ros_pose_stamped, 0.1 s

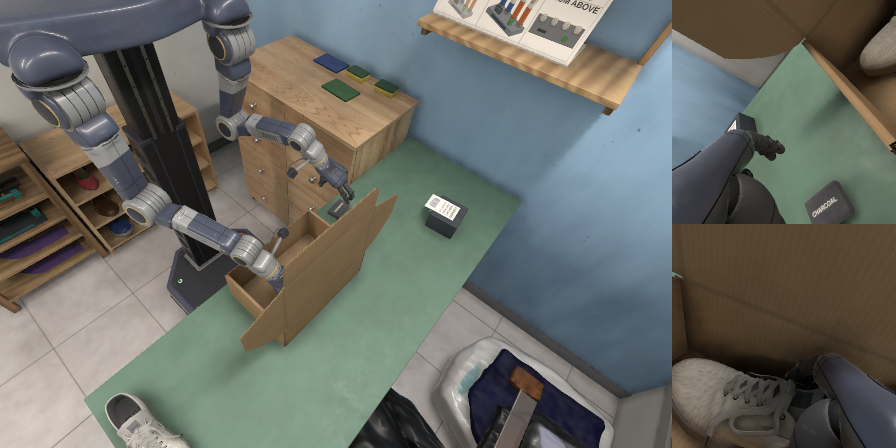R 573 -2 812, 9 36 -93, 100 0 10, 66, tips 15 5 125, 21 86 126, 4 85 126, -13 85 122, -28 95 107. L 419 307 901, -4 27 -96, -99 -14 0, 96, tips 15 12 123, 23 -106 124, 6 -106 125, -10 -40 66, -21 -39 60. Base. Camera 893 -340 1769, -35 50 -79, 75 66 8
right_pose: {position: {x: 0.5732, y: -0.0015, z: 0.8121}, orientation: {x: -0.689, y: -0.699, z: -0.163, w: 0.094}}
right_gripper: {position: 0.0658}
right_thumb: {thumb_x: 0.0152, thumb_y: 0.0049, thumb_z: 0.1246}
right_index: {index_x: 0.0215, index_y: 0.0863, index_z: 0.1257}
right_middle: {middle_x: 0.0038, middle_y: 0.0850, middle_z: 0.1257}
right_ring: {ring_x: -0.0126, ring_y: 0.0850, ring_z: 0.1218}
right_little: {little_x: -0.0276, little_y: 0.0947, little_z: 0.1070}
left_pose: {position: {x: 0.4191, y: 0.3067, z: 0.9013}, orientation: {x: -0.748, y: 0.649, z: 0.106, w: 0.089}}
left_gripper: {position: 0.0960}
left_thumb: {thumb_x: 0.0151, thumb_y: 0.0123, thumb_z: 0.1230}
left_index: {index_x: 0.0233, index_y: -0.1055, index_z: 0.1243}
left_middle: {middle_x: 0.0060, middle_y: -0.1061, middle_z: 0.1253}
left_ring: {ring_x: -0.0097, ring_y: -0.0402, ring_z: 0.0661}
left_little: {little_x: -0.0210, little_y: -0.0389, little_z: 0.0597}
base: {forward: 0.0000, left: 0.0000, turn_left: 0.000}

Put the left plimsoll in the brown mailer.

right_pose: {position: {x: 0.5694, y: -0.0061, z: 0.8217}, orientation: {x: -0.684, y: -0.702, z: -0.183, w: 0.075}}
right_gripper: {position: 0.0960}
right_thumb: {thumb_x: 0.0152, thumb_y: -0.0115, thumb_z: 0.1234}
right_index: {index_x: 0.0205, index_y: 0.1022, index_z: 0.1251}
right_middle: {middle_x: 0.0038, middle_y: 0.1037, middle_z: 0.1256}
right_ring: {ring_x: -0.0126, ring_y: 0.1036, ring_z: 0.1217}
right_little: {little_x: -0.0276, little_y: 0.1042, little_z: 0.1026}
left_pose: {position: {x: 0.4193, y: 0.3068, z: 0.9012}, orientation: {x: -0.748, y: 0.649, z: 0.106, w: 0.088}}
left_thumb: {thumb_x: 0.0150, thumb_y: 0.0119, thumb_z: 0.1231}
left_index: {index_x: 0.0226, index_y: -0.1056, index_z: 0.1243}
left_middle: {middle_x: 0.0055, middle_y: -0.1062, middle_z: 0.1253}
left_ring: {ring_x: -0.0098, ring_y: -0.0405, ring_z: 0.0661}
left_little: {little_x: -0.0208, little_y: -0.0389, little_z: 0.0595}
base: {forward: 0.0000, left: 0.0001, turn_left: 0.000}
